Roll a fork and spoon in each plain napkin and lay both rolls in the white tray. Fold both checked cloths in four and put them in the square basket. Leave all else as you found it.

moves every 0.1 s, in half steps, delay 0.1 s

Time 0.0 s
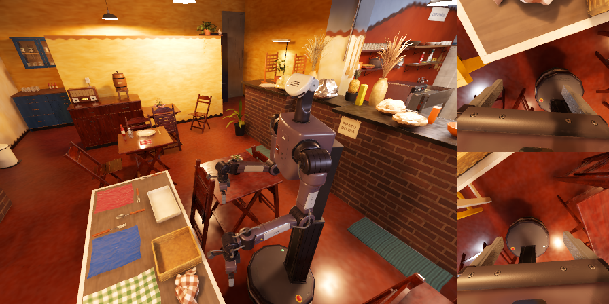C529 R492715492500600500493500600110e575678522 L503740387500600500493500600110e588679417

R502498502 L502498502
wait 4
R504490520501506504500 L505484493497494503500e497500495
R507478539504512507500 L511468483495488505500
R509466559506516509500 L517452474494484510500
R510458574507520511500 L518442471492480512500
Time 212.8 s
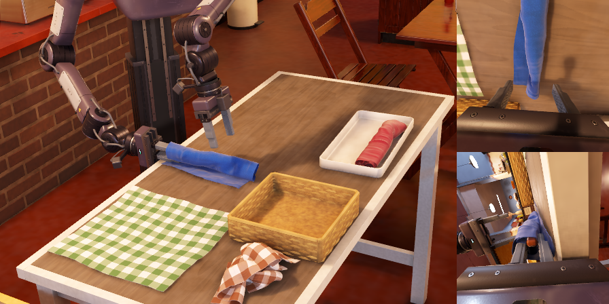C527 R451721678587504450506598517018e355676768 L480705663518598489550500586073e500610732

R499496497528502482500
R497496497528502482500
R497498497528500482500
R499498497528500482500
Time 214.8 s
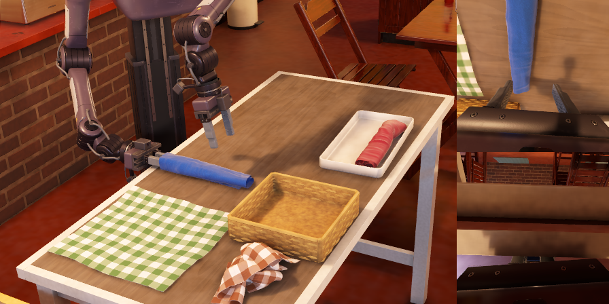C527 R447723673587499450550508586018e369680768 L480704663518598489550500586073e500610732

hold
hold
R504500508 L495502509501500503500
R506498513e513502505 L488506515502500505500
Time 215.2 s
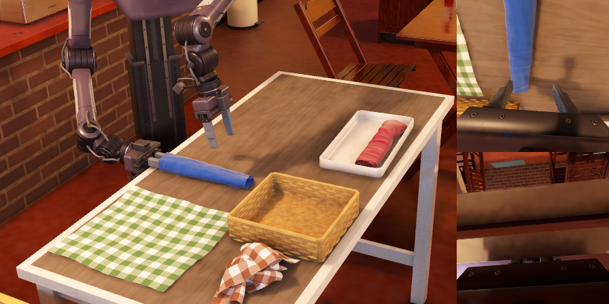C527 R447724672587499450550500587018e371680768 L480705663518598489550500586073e500610732

R509498516e518502509 L482510519502498505500
R510498519e517502511 L477512521504498506500
R511498521e517502513 L472514524504500508500
R511498521e515500512 L472514524504500508503
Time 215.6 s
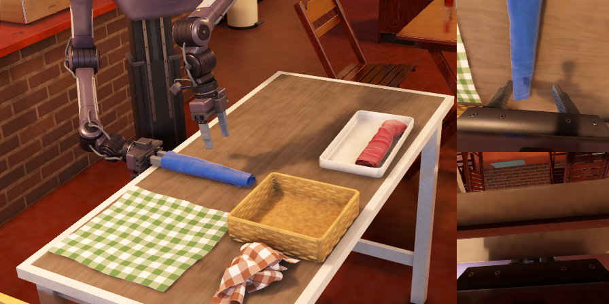C527 R449724675586499450550500586018e374680771 L476707667515599492550500587073e500611732

R512498519e511500510 L474514525504500508500
R510500519 L474514525504502508500
R510500521 L475514523504500508500e496508499
R510498521 L475514523504500508500e494504498
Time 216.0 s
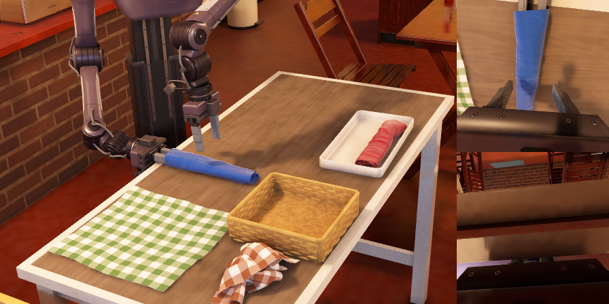C527 R451724678586499450550500586018e377680774 L471710671510599494550500587073e502614732

R509498516 L480510520502500505500e496506499
R507500511 L486506514501500503500
L493502508501500503500
R503498503 L499500504
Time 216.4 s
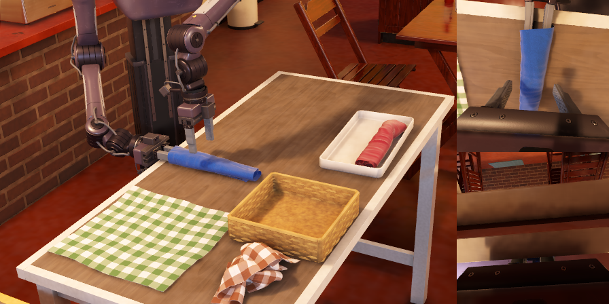C527 R453724682586499450550500586018e377680777 L465713675505600497550500587076e501614732

hold
hold
L500506504
L500514504
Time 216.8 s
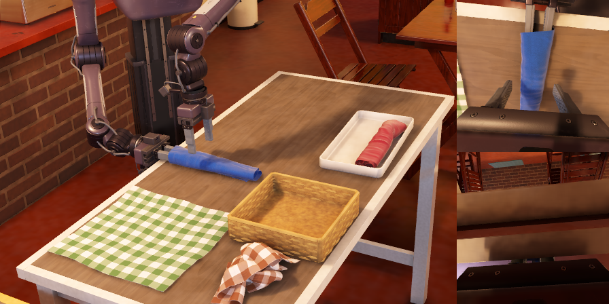C527 R453724682586499450550500586018e378680777 L465713675504600497550500587076e501615732

L501522503
L499526502
L499530504
L500530504
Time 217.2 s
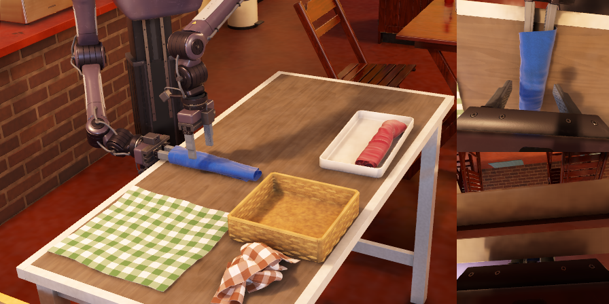C527 R453724682586499450550500586018e378680777 L465718675504600497550500587076e500618732

L500528504
L499526504
L499522504
L500516504
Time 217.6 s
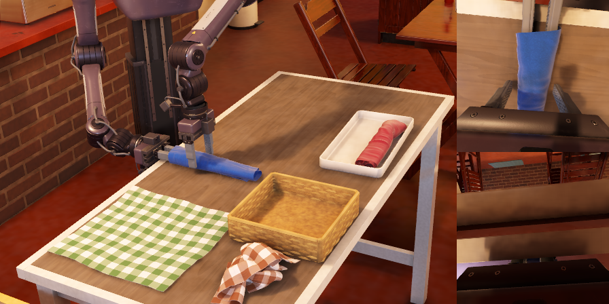C527 R453724682586499450550500586018e378680777 L464724675504600497550500587076e497622733

L501506503
L501500503
hold
hold
L501498503500500500496
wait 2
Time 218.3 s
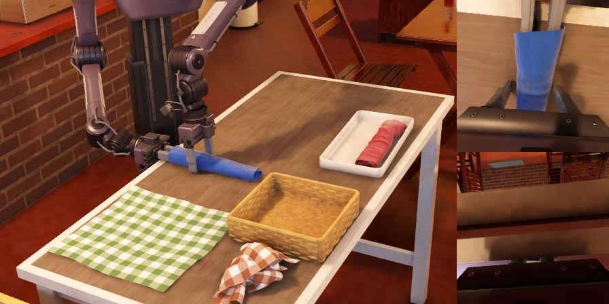C527 R453724682586499450550500586018e378680777 L464727675505600497550500587076e496623733

hold
hold
L500498504500500500496
hold
